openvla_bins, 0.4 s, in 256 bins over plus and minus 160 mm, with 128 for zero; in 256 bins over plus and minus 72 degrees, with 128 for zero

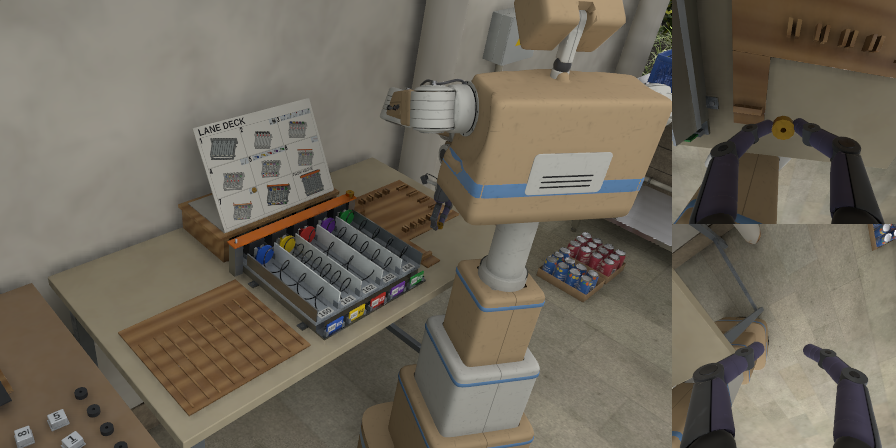R 733 -194 2093, -9 83 55, 97 -6 25, 45, tips 0 -31 145, 0 31 146. L 313 -1 1901, -9 83 56, 58 -41 70, 20, tips 0 18 145, 0 -19 146. Base. Camera 1105, 9 -83 -55

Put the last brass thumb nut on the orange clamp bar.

128 128 128 128 128 128 92 128 128 128 128 128 128 75 115 114 133 82 97 8 128 123 124 128 136 121 128 128 128
